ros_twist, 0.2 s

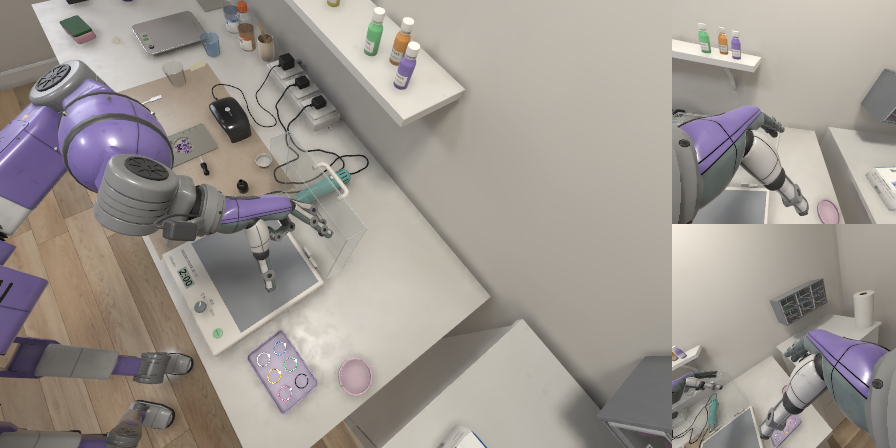R 434 -17 447, 2 81 -59, 100 -2 1, 96, tips 15 -12 123, 21 106 124, 4 106 125, -13 107 122. L 515 342 333, 58 -36 -73, -50 -87 3, 96, tips 15 12 123, 23 -106 124, 6 -106 125, -10 -40 66. Camera 554 196 778, 2 43 -90, 98 18 10

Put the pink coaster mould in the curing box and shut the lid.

right_twist: {linear: {x: 0.000, y: 0.000, z: 0.000}, angular: {x: 0.00, y: 0.00, z: 0.00}}
right_gripper: {position: 0.096}
right_thumb: {thumb_x: 0.000, thumb_y: 0.000, thumb_z: 0.000}
right_index: {index_x: 0.000, index_y: 0.000, index_z: 0.000}
right_middle: {middle_x: 0.000, middle_y: 0.000, middle_z: 0.000}
right_ring: {ring_x: 0.000, ring_y: 0.000, ring_z: 0.000}
left_twist: {linear: {x: 0.155, y: -0.116, z: -0.147}, angular: {x: 0.18, y: 0.11, z: -0.23}}
left_gripper: {position: 0.096}
left_thumb: {thumb_x: 0.000, thumb_y: 0.000, thumb_z: 0.000}
left_index: {index_x: 0.000, index_y: 0.000, index_z: 0.000}
left_middle: {middle_x: 0.000, middle_y: 0.000, middle_z: 0.000}
left_ring: {ring_x: 0.000, ring_y: 0.000, ring_z: 0.000}
